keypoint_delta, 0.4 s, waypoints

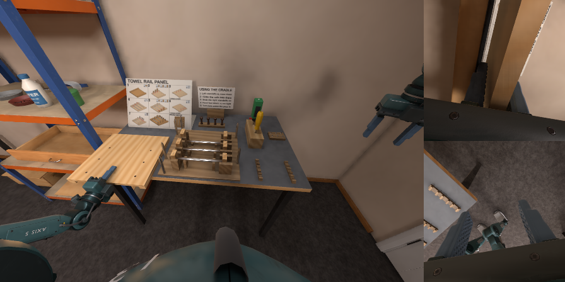R 533 278 351, 0 100 -2, 82 -1 -57, 62. L -437 516 406, 10 0 99, -1 -100 1, 20. Base. Head 5 40. Camera 539, 0 64 77, 100 0 0

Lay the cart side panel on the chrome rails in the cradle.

R500500500 L500500500501518500501481500 B500500500
